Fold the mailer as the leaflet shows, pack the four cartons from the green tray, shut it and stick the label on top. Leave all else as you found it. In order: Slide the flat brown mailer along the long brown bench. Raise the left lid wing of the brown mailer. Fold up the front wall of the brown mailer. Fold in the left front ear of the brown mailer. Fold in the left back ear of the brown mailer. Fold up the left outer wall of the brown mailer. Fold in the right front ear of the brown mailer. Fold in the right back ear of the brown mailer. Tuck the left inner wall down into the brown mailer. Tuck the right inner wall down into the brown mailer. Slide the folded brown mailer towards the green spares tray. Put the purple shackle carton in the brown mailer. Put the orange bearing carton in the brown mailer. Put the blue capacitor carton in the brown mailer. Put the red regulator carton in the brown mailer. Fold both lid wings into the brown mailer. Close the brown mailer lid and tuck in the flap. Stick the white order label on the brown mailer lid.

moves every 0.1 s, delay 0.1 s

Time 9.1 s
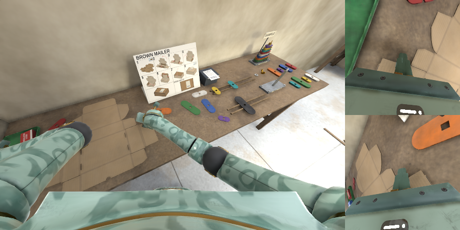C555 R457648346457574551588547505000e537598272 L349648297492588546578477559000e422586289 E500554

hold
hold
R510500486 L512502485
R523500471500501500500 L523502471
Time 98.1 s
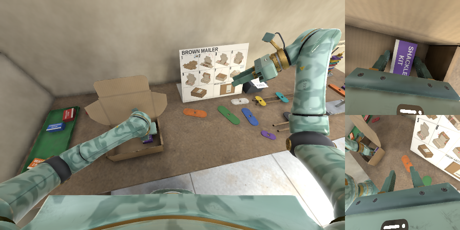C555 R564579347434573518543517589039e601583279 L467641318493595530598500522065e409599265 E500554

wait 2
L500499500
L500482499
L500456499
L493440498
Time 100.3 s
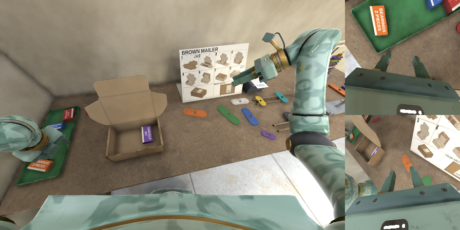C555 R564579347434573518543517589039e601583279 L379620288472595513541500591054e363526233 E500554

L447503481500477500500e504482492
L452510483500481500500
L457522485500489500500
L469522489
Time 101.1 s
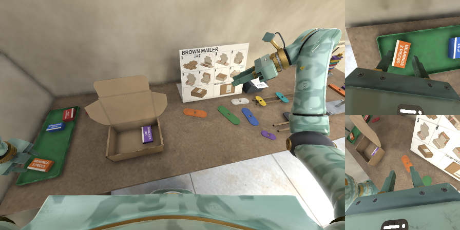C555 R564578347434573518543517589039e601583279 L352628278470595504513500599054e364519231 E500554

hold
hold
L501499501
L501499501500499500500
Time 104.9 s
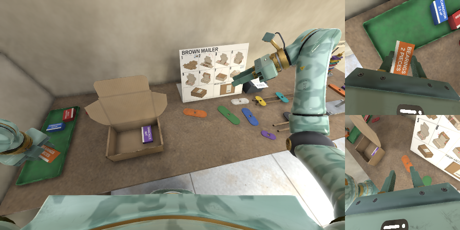C555 R564578347434573518543517589039e601583279 L374619287472595513544501590045e365517231 E500554

L565495522501524499500
L564495522500523499500
L564495522500523500500e506583517
L565496522500524500500
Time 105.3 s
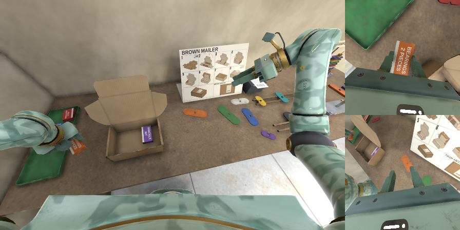C555 R564578347434573518543517589039e601583279 L401617297479595522572500570045e363539236 E500554

L565495522500524500500
L564496521500525500500
L561497521501525500500
L553504518501521500500
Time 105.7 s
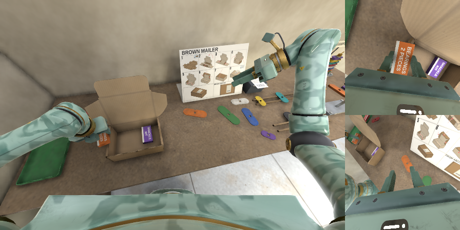C555 R564579347434573518543517589039e601583279 L427616306487595528591500541045e372570249 E500554

L544514515500517500500
L529535511500510500500
L515552508
L505553504
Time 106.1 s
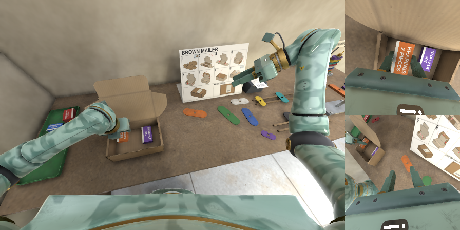C555 R564579347434573518543517589039e601583279 L443625312493595530598501521045e385584259 E500554

L500542502
L497523500
hold
hold
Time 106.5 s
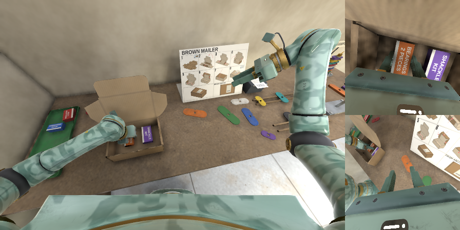C555 R564579347434573518543517589039e601583279 L444640313493595530598500521045e390591255 E500554

L499500499
hold
L500501499
L500503499500500500515
hold
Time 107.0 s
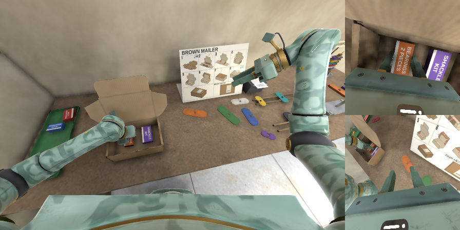C555 R564579347434573518543517589039e601583279 L444640313493595530598500521045e389591254 E500554

hold
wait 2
L500499500
L500494500
L500471500
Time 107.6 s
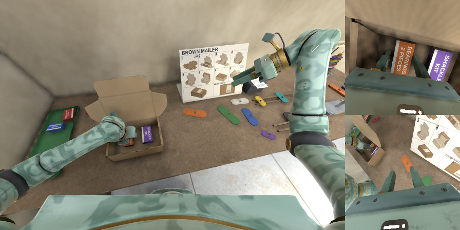C555 R564579347434573518543517589039e601583279 L444641313493595530598500521060e389591254 E500554

L497447499500499500500
L486438496500498500500
L472445491500496500496
L454465484500490500500
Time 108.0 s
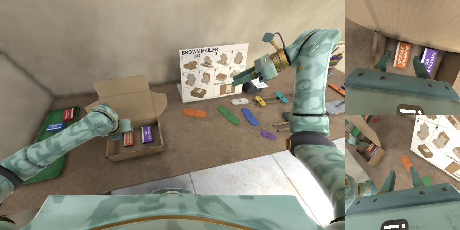C555 R564579347434573518543517589039e601583279 L442623312493595530597500522060e385585258 E500554

L440485478499484500497
L433497475499482500500
L431499476500483500497
L433500481500485501500
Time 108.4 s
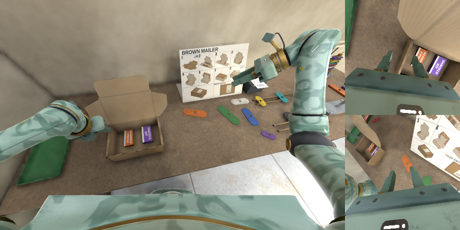C555 R564579347434573518543517589039e601583279 L420615304488595528591500541053e369564245 E500554

L434500489500484501500
L440501500500479500500
L446502510500473500500
L449505519500469500500
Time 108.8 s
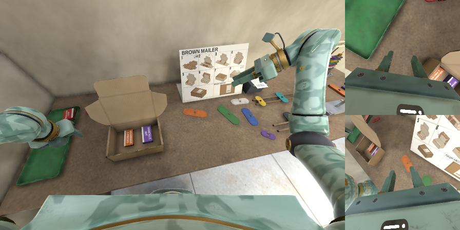C555 R564579347434573518543517589039e601583279 L395615299481595525581500558050e363532235 E500554

L449506525500468500500
L449507527500468500500
L449507527500468500500
L449507527500468500500
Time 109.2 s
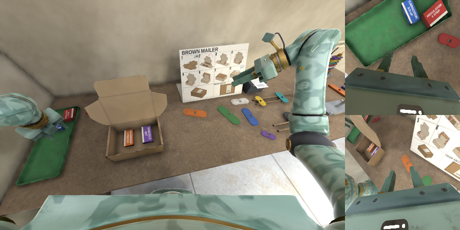C555 R564579347434573518543517589039e601583279 L371617309472595513544500590050e363543237 E500554

L451507527500468500500
L459507523500468501500
L467508519500470501500
L470516518500479501500
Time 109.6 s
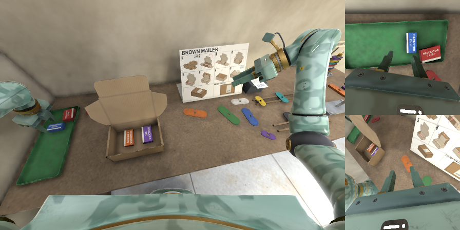C555 R565579347434573518543517589039e601583279 L351620320470595499499500600050e369562248 E500554

L473525518500488501500
L483520512
L495507505501499501500
hold
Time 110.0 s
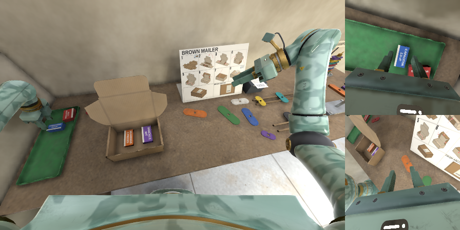C555 R565579347434573518543517589039e601583279 L340628325471595492477501597050e376569261 E500554

hold
hold
hold
L500508499500501501500
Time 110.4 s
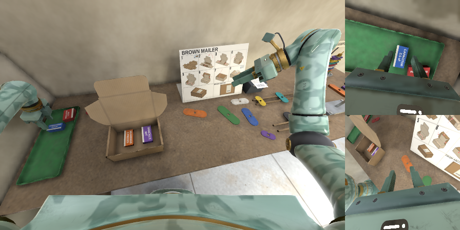C555 R564579347434573518543517589039e601583279 L340628326470595493477500597050e376569261 E500554

L500517499500502500496
L500523499500501500500
L500521500500500500496
L500517500
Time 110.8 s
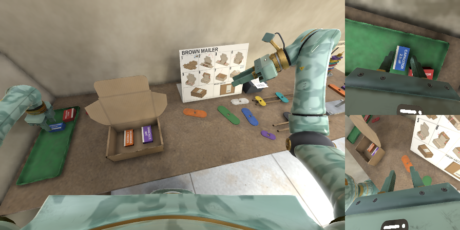C555 R564579347434573518543517589039e601583279 L340634326470595493478500598046e378571261 E500554

L500511500
L500505500
hold
hold
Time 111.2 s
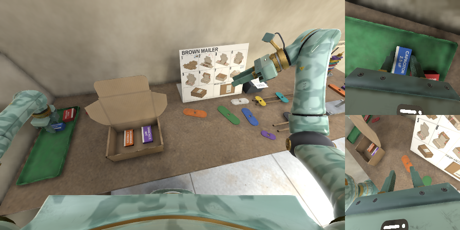C555 R564579347434573518543517589039e601583279 L340639326470595493478500598041e379573263 E500554

L500499499500500500496
hold
hold
L501500500500500500496
hold
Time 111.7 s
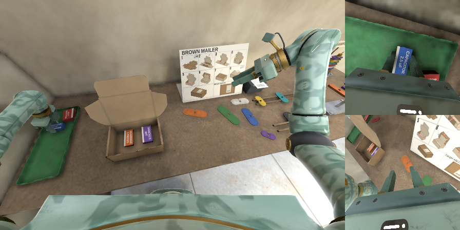C555 R564579347434573518543517589039e601583279 L340639326470595493478500598037e379573262 E500554

L500500500500500500496
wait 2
L500498499
L500492499
L500484500
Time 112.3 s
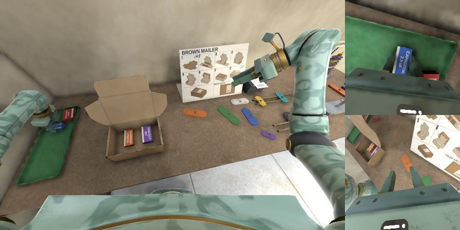C555 R564579347434573518543517589039e601583279 L340639326470595493478500598035e379573262 E500554

L500474500
L500469500
L500478499
L500491499500500500500
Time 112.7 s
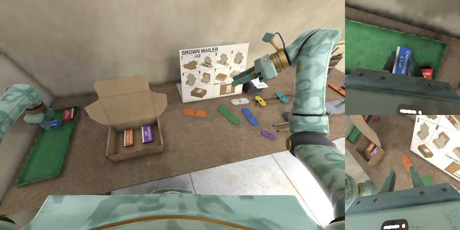C555 R564579347434573518543517589039e601583279 L340632326470595493478500598035e377570261 E500554

hold
hold
L512484493500503500500
L525471487500507500500
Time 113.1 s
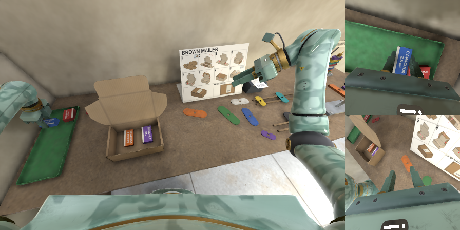C555 R564579347434573518543517589039e601583279 L340628326470595493478500598035e376569260 E500554

L532474483500517500500
L534487483500526499500
L542494480500532499500
L550495476500533500500
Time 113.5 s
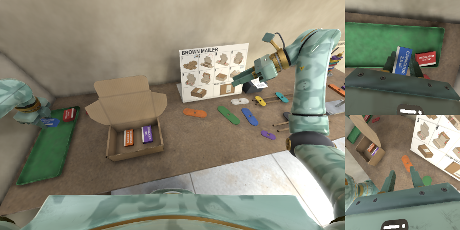C555 R564579347434573518543517589039e601583279 L351619320468595501501499600035e369563248 E500554

L556495472499533500500
L558495472499533499500
L558496472499533498500
L559496473499533499500
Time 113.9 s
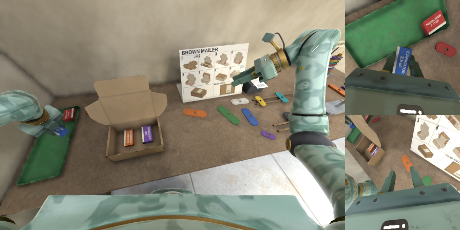C555 R564579347434573518543517589039e601583279 L373617310471595515546500589035e363546237 E500554

L562496478499532499500
L565497485499529499500
L567498497499522499500e509569509
L569499508500515499500
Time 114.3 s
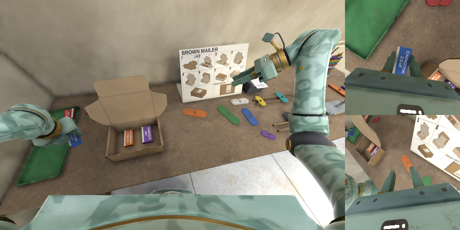C555 R564579347434573518543517589039e601583279 L398616301481595525580500560035e363541236 E500554

L570498516500512500500
L571498518500512500500
L571498518501512500500
L571498517501512500500
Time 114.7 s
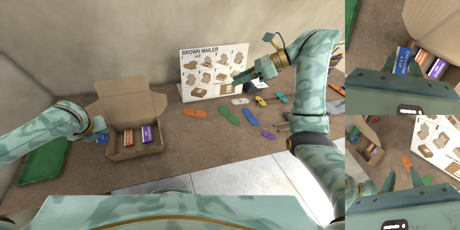C555 R564578347434573518543517589039e601583279 L427615306487595527590500543035e375575251 E500554

L570499517500513500500e553525551
L569503517500514500500e551515546
L556520515500510499500e544518525
L540537513500505499500e536526502
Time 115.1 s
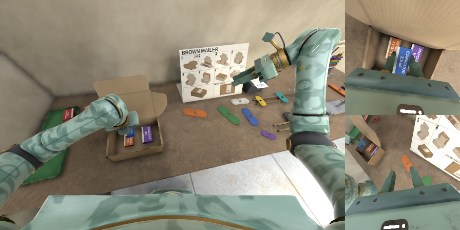C555 R564579347434573518543517589039e601583279 L456615314491595530597501526035e397585273 E500554

L522545508
L507541504
L499526501501500499500
hold
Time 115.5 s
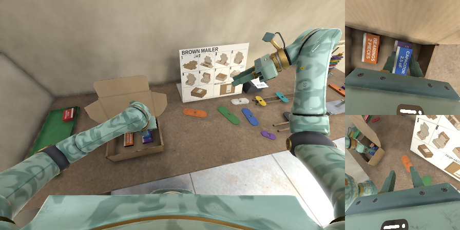C555 R564578347434573518543517589039e601583279 L468629318493595530598501522035e408594272 E500554

hold
hold
hold
hold
L498500499
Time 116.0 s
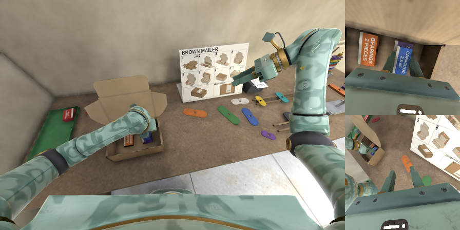C555 R564578347434573518543517589039e601583279 L467634318494595530598500521035e407595270 E500554

hold
hold
hold
L500501500
L500503500500500500515
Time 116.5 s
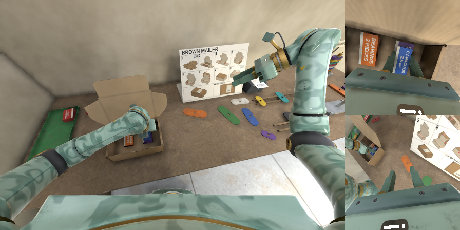C555 R564578347434573518543517589039e601583279 L467634318494595530598500522035e407595270 E500554

hold
hold
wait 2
L500498499
L499493499
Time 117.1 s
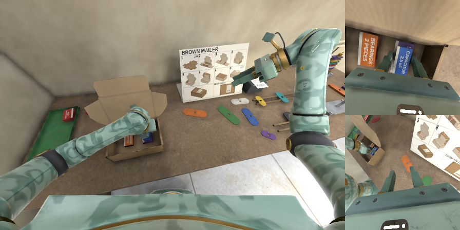C555 R564578347434573518543517589039e601583279 L467635318494595530598500522050e407595269 E500554

L498470499
L493448498499499500503
L475449493496493498500
L454465488491487497500
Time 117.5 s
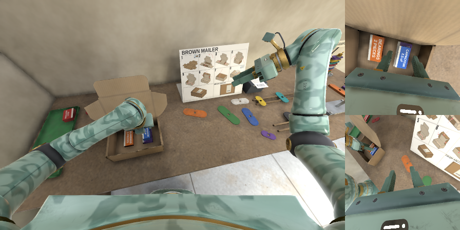C555 R564578347434573518543517589039e601583279 L465620317494595529597499523053e405592273 E500554

L438483483489483496500
L432494481489483496505e447473464
L431500480490487496500e451477452
L430500481493491497500e455473447
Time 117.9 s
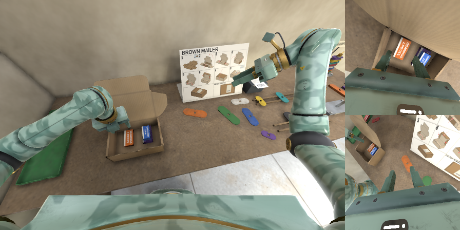C555 R564578347434573518543517589039e601583279 L444614311494598516591499542058e386579267 E500554

L430500482496494499500e459465446
L430500483497495500505e464455449
L430501487497496500500
L431501494
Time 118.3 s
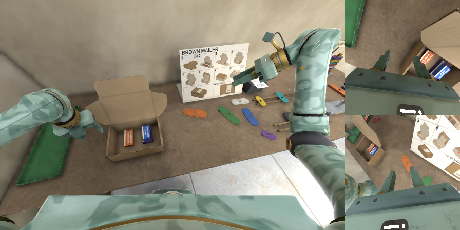C555 R565578347434573518543517589039e601583279 L411615303496600508586499552063e369564245 E500554

L436502513502501501500
L440503531505503503500
L445506544506504503500
L449507550507505504500
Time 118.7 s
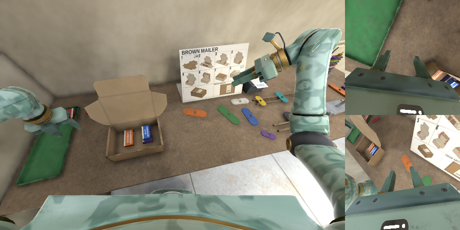C555 R564578347434573518543517589039e601583279 L384616310494599511586500550063e363548237 E500554

L452508552507505504500
L454508553507505504500
L454508554507505504500
L455509553508505504500
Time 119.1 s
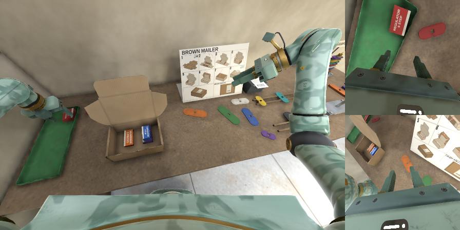C555 R564578347434573518543517589039e601583279 L363619332491598520590499544063e369565246 E500554

L460518548507505504500
L469526540505504504500
L484520525
hold
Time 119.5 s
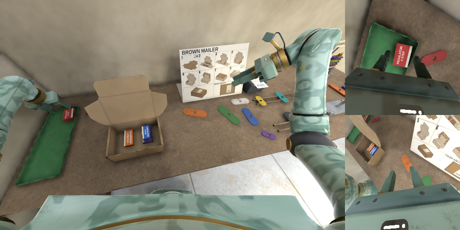C555 R564578347434573518543517589039e601582279 L347627349489595528592499539063e380571265 E500554

hold
L503499501
hold
hold
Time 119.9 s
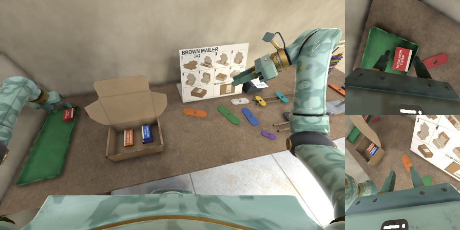C555 R564578347434573518543517589039e601583279 L347628350488595528592500539063e382571268 E500554

L502500501
L503499501
hold
hold
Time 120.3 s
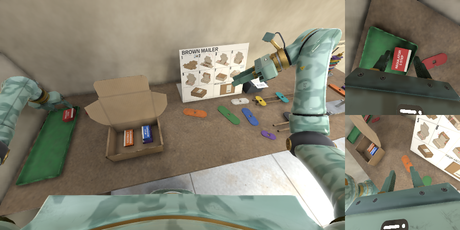C555 R564578347434573518543517589039e601583279 L347628351488595529592500539063e382571269 E500554

L501501499500500500508
L502510495
L504518491
L503519492
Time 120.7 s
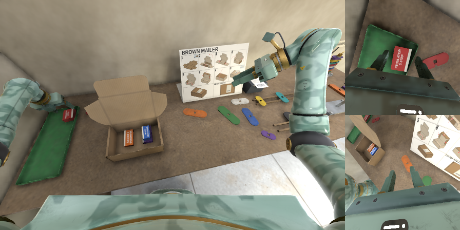C555 R564578347434573518543517589039e601583279 L348630350488595528592500539071e382572268 E500554

L501514496
L500508499
L499505499
L495501498
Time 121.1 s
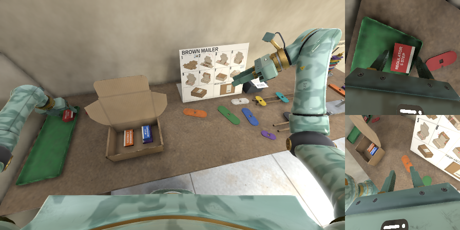C555 R564578347434573518543517589039e601583279 L349636348488595528592500539071e383575266 E500554

L491500496
L488499494
L488499494
L492499496500499500500
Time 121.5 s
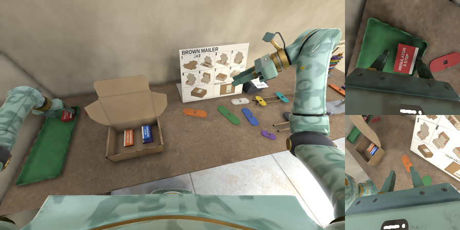C555 R564578347434573518543517589039e601583279 L345636347488595529592500539071e382574266 E500554

hold
hold
L500500500
hold
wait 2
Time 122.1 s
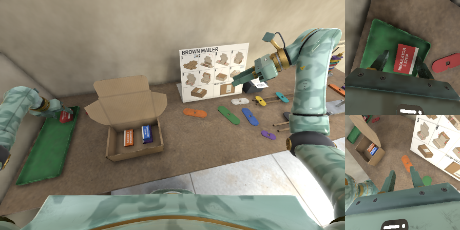C555 R564578347434573518543517589039e601583279 L343636346488595528592500539071e382574266 E500554

hold
L499499499
L499499498
hold
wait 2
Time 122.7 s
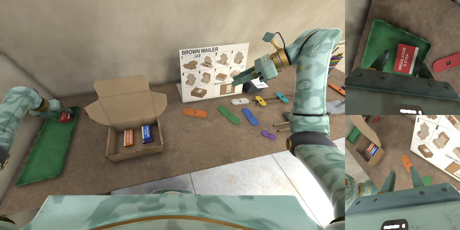C555 R564578347434573518543517589039e601583279 L343636346488595528592500539071e382574266 E500554

L503501503500500500496
L507503506
L506506504500500500496
L502507501
